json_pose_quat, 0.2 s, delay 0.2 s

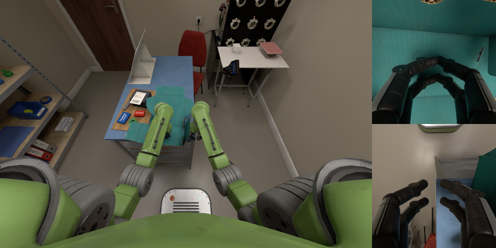R 464 -66 873, 0 0 -100, 0 100 0, 19, tips 19 -17 146, 18 17 147, -18 18 147, -18 -18 147. L 476 143 857, 1 14 -99, 1 99 14, 0, tips 18 10 146, 18 0 142, -18 -2 142, -18 8 147. Base. Head 0 57. Camera 101 0 1574, 54 0 -84, 0 -100 0
{"right": {"position": [0.464, -0.066, 0.873], "rotation": [0.002, -0.001, 1.000, 0.001], "gripper": 0.019, "thumb": [0.019, -0.017, 0.146], "index": [0.018, 0.017, 0.147], "middle": [-0.018, 0.018, 0.147], "ring": [-0.018, -0.018, 0.147]}, "left": {"position": [0.476, 0.143, 0.857], "rotation": [0.005, 0.003, 0.998, 0.069], "gripper": 0.000, "thumb": [0.018, 0.010, 0.146], "index": [0.018, 0.000, 0.142], "middle": [-0.018, -0.002, 0.142], "ring": [-0.018, 0.008, 0.147]}, "base": [0.000, 0.000, 0.000], "head": [0.002, 0.998]}

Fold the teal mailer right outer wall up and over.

{"right": {"position": [0.465, -0.068, 0.874], "rotation": [0.001, -0.001, 1.000, 0.000], "gripper": 0.006, "thumb": [0.019, -0.010, 0.146], "index": [0.018, 0.010, 0.147], "middle": [-0.018, 0.009, 0.147], "ring": [-0.018, -0.010, 0.147]}, "left": {"position": [0.475, 0.143, 0.852], "rotation": [0.001, 0.004, 0.998, 0.068], "thumb": [0.018, -0.003, 0.138], "index": [0.018, 0.011, 0.134], "middle": [-0.018, 0.010, 0.134], "ring": [-0.018, -0.014, 0.133]}, "base": [0.000, 0.000, 0.001]}
